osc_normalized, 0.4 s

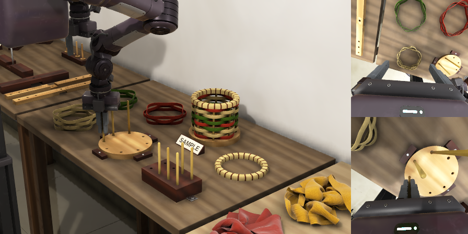R 295 44 63, 0 0 -100, 71 -70 0, 6. L 371 285 237, 0 0 -100, 26 -97 0, 110. Base. Camera -565 -1444 821, 56 73 -39, 79 -61 -1

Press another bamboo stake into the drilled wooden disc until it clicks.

[0.000, 0.001, -0.015, -0.003, 0.002, 0.001, 0.60, 0.000, 0.000, 0.000, 0.000, 0.000, 0.000, -1.00, 0.000, 0.000, 0.000]
